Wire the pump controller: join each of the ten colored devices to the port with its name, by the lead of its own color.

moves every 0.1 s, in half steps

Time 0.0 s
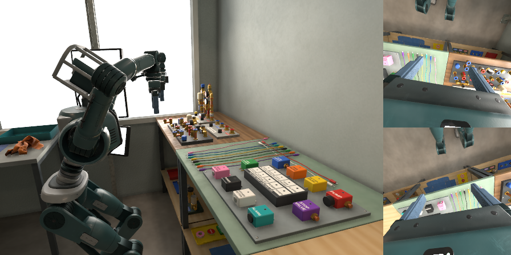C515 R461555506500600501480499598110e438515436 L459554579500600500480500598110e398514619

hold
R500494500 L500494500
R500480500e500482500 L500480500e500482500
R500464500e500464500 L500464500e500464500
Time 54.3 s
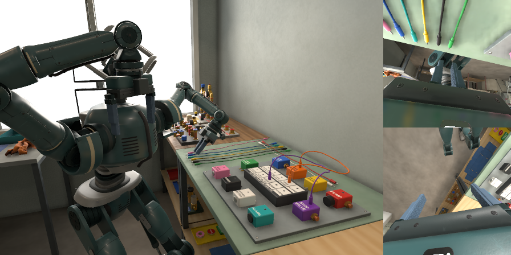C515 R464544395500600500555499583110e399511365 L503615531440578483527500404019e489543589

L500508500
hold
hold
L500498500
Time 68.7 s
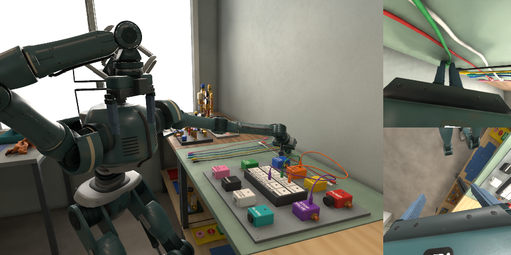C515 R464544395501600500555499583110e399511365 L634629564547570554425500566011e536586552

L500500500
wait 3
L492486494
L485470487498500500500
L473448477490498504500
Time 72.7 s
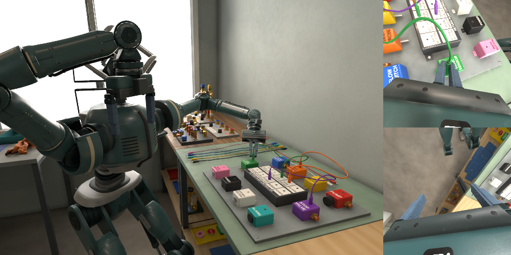C515 R464544395501600500555499583110e399511365 L570614510483572432403501525010e515559581

L500522498
L500524498
L500528500
hold
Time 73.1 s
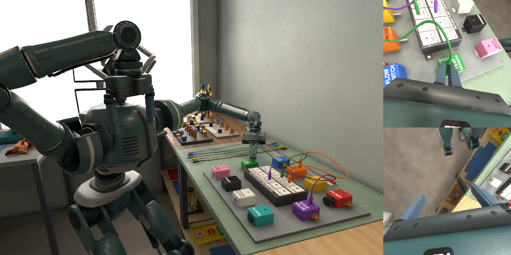C515 R464544395501600500555499583110e399511365 L570616510483571432403501525008e515560580

hold
hold
hold
L500528500
L502534500
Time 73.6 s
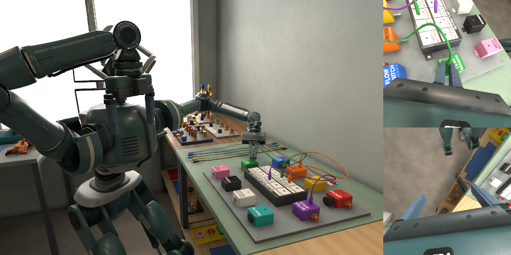C515 R464544395501600500555499583110e399511365 L570616510483570431403501526010e515560580

L502532500
hold
hold
L500512500502500500500
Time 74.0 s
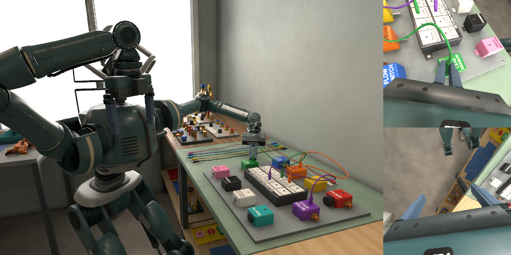C515 R464544395501600500555499583110e399511365 L570617510482570431403501526010e515561580

L500500500500500500500
L500498500
hold
L502496500
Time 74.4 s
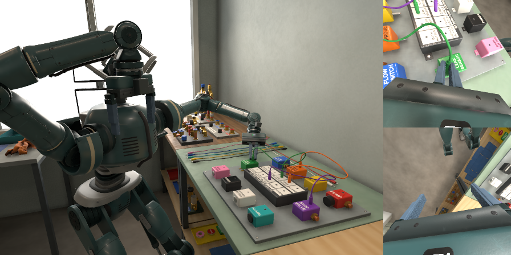C515 R464544395500600500555499583110e399512365 L570617510482570431403501526010e515560580

hold
L500496500500500500510
L500496500500500500509
hold
